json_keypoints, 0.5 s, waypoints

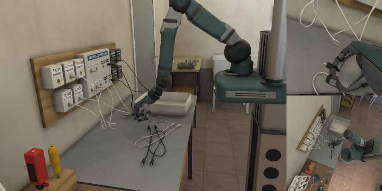R 504 131 117, 0 38 -93, 95 -29 -12, 2, tips 18 34 106, 18 57 108, 7 45 63. Base. Camera 173 1136 566, 28 -92 -28, -96 -28 -5
{"arm": {"points": [503.6, 86.1, 228.0, 493.4, 134.5, 118.0, 514.3, 128.1, 115.5], "thumb": [18.3, 33.8, 106.1], "index": [18.4, 57.2, 108.0], "middle": [6.5, 44.6, 63.1]}, "base": [0.0, 0.0, 0.000]}

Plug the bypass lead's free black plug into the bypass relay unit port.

{"arm": {"points": [470.1, -61.4, 301.6, 482.2, 4.3, 201.5, 495.1, -10.4, 195.5], "thumb": [18.1, 39.8, 103.0], "index": [19.5, 50.2, 104.4], "middle": [6.5, 44.7, 63.1]}, "base": [0.1, 0.0, 0.000]}
